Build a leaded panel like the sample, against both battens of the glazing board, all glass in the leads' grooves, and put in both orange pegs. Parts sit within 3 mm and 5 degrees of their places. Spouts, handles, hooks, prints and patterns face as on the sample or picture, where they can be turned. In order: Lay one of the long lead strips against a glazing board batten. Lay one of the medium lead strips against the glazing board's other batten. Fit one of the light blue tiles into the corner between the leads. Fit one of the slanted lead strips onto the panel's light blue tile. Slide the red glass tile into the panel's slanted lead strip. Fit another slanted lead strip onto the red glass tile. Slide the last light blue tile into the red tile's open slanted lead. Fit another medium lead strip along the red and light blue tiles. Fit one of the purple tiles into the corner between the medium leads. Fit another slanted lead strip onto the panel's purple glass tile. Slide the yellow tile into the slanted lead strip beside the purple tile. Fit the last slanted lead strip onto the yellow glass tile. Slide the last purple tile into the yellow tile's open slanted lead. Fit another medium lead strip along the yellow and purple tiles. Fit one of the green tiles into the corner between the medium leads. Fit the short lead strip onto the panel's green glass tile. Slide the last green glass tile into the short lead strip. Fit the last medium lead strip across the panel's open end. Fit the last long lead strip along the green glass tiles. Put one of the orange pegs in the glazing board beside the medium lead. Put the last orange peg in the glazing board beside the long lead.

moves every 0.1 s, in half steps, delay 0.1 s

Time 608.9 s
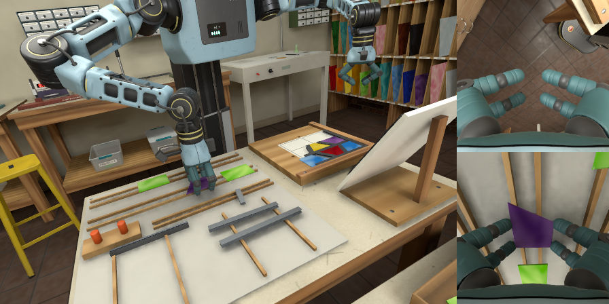C525 R470586387500600500464500593050t519467617i519533617m481533617r481467617e400500395 L605555470499600500406500535020t519518609i519482609m481482609r481518609e599477543

R520440510500526500500
R537450520500550500500
R552464525500572500500
R563480529500588500500t500503499i500495499
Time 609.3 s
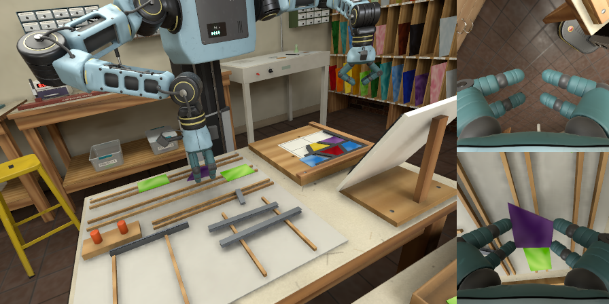C525 R472578388500600500475500597050t519467617i519533617m481533617r481467617e400498395 L605555470500600500406500535020t519518609i519482609m481482609r481518609e599477543

R569488530500594500500
R571492533500598500500
R571492533500598498500
R570494535500598498500
